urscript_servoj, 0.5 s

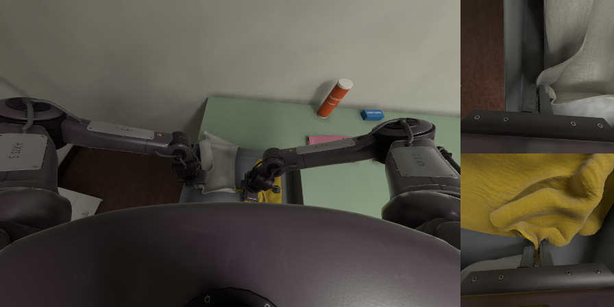R joints 68 36 -116 114 -45 -30 74, 292 -61 30, 3 21 -98, -99 13 -1, 7. L joints 79 38 -120 115 -61 -24 -21, 321 153 57, 1 3 -100, -9 -100 -3, 3. Torso joints 814. Base. Head 0 62. Camera 120 0 726, 47 0 -88, 0 -100 0
servoj([1.1811, 0.6240, -2.0301, 1.9889, -0.7921, -0.5187, 1.2858]) # right
rq_move(238) # right
servoj([1.3812, 0.6672, -2.0981, 2.0111, -1.0619, -0.4164, -0.3750]) # left
rq_move(247) # left
set_torso([0.814])
set_base([0.000, 0.000, 0.0000])
set_head([0.0008, 1.0822])

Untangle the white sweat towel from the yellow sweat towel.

servoj([1.1878, 0.5964, -2.0231, 1.9694, -0.8638, -0.5152, 1.3349]) # right
rq_move(244) # right
servoj([1.3580, 0.6587, -2.1065, 1.9715, -1.0313, -0.4227, -0.4085]) # left
rq_move(243) # left
set_base([0.000, 0.000, -0.0003])
